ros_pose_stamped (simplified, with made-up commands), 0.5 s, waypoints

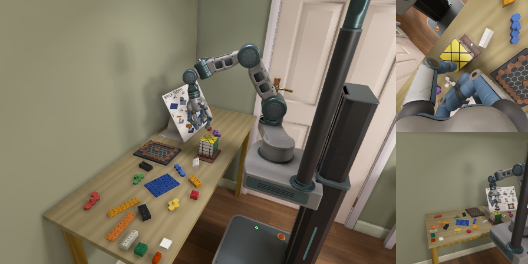R 446 -50 161, -27 -1 -96, 96 -1 -27, 36, tips 0 -29 157, -23 0 97, 0 26 157, 14 0 132. Base. Camera 29 944 701, 35 -81 -47, -91 -42 4
pose: {position: {x: 0.4458, y: -0.0498, z: 0.1613}, orientation: {x: -0.703, y: -0.698, z: 0.100, w: 0.096}}
gripper: {position: 0.0360}
thumb: {thumb_x: 0.0000, thumb_y: -0.0285, thumb_z: 0.1567}
index: {index_x: -0.0227, index_y: 0.0000, index_z: 0.0974}
middle: {middle_x: 0.0000, middle_y: 0.0264, middle_z: 0.1574}
ring: {ring_x: 0.0138, ring_y: 0.0000, ring_z: 0.1317}
base: {forward: 0.0000, left: 0.0000, turn_left: 0.000}

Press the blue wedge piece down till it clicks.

pose: {position: {x: 0.4267, y: -0.0491, z: 0.2113}, orientation: {x: -0.703, y: -0.698, z: 0.101, w: 0.096}}
gripper: {position: 0.0337}
thumb: {thumb_x: 0.0000, thumb_y: -0.0261, thumb_z: 0.1572}
index: {index_x: -0.0234, index_y: 0.0000, index_z: 0.0984}
middle: {middle_x: 0.0000, middle_y: 0.0273, middle_z: 0.1573}
ring: {ring_x: 0.0160, ring_y: 0.0000, ring_z: 0.1290}
base: {forward: 0.0001, left: 0.0000, turn_left: 0.000}
